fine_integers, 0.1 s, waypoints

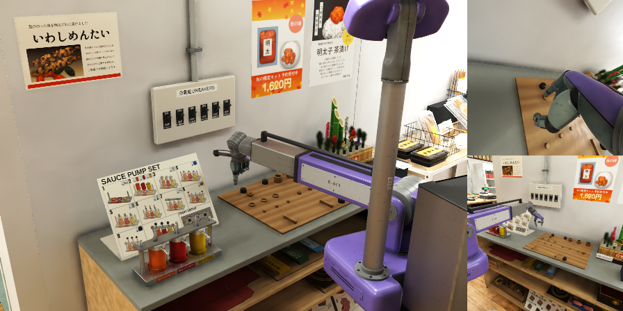R 772 219 142, 0 1 -100, 89 -45 0, 21, tips 15 20 122, 15 75 123, 6 36 87, -8 31 78, -18 32 71. Base. Camera -859 899 925, 86 -35 -36, -38 -92 0
77170,21884,14166,-26729,-16383,-19,2094,1518,1988,12168,1521,7531,12288,646,3633,8695,-845,3141,7839,-1825,3201,7050,0,0,0

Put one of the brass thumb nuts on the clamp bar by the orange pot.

82894,14368,9925,-28803,-12620,-27,2095,1507,2000,12169,1450,7550,12293,644,3628,8698,-931,3158,7820,-1797,3225,7136,-16,28,1
